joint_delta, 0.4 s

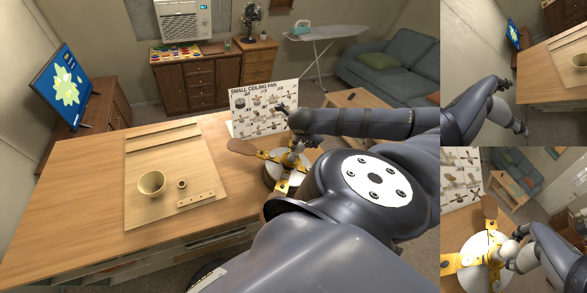R joints 87 112 -113 129 -137 90 -54, 237 -563 243, 0 0 -100, -18 -98 0, 40, tips 15 19 124, 24 74 125, 6 74 125, -10 40 66, -21 40 59. L joints 61 94 -31 138 87 -83 46, 378 332 484, 0 0 -100, -100 0 0, 96, tips 15 12 123, 21 -106 124, 4 -106 125, -13 -107 122, -28 -104 102. Torso joints 913. Base. Head -40 50. Camera 108 -49 761, 49 -41 -77, -64 -77 0

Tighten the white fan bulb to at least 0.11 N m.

R521442500445606584657484t501512498i499493499m500494499r500500496l501501496 L500495501499498496501500 B500500500 E500500
